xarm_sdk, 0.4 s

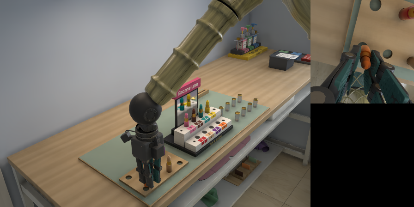R 598 202 927, 0 0 -100, 0 -100 0, 18. Base. Camera 82 685 1519, 63 -64 -44, -73 -68 -5
arm.set_servo_cartesian([598.4, 201.5, 926.5, -179.8, -0.2, -0.2])
arm.set_gripper_position(133)
base.move(0.0, 0.0, 0.0)

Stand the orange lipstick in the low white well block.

arm.set_servo_cartesian([601.7, 139.8, 979.6, -180.2, 0.2, -0.2])
arm.set_gripper_position(0)
